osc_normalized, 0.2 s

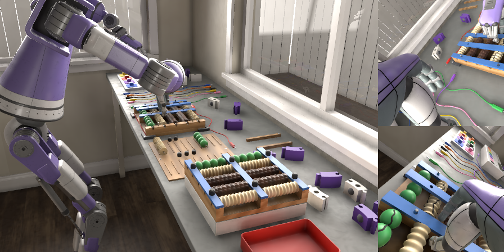R 403 57 46, 0 0 -100, 1 100 0, 17, tips 15 24 124, 15 70 126, 6 43 74, -10 40 66. L 350 358 196, 0 0 -100, -86 51 0, 61, tips 15 -9 124, 21 -85 125, 4 -85 125, -12 -85 122. Base. Camera 35 -1387 611, 30 87 -39, 95 -32 -1

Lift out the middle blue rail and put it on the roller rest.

[0.000, 0.000, 0.000, 0.000, 0.000, 0.000, 0.78, 0.000, 0.013, 0.003, 0.000, -0.020, 0.000, 0.000, 0.000, 0.000, 0.000, 0.000, 0.000, 0.000, 0.000, 0.000, 0.000, 0.000, 0.000, -0.27, 0.000, 0.000, 0.000, 0.000, 0.000, 0.000, 0.000, 0.000, 0.000, 0.000, 0.000, 0.000, 0.000, 0.000, 0.000]
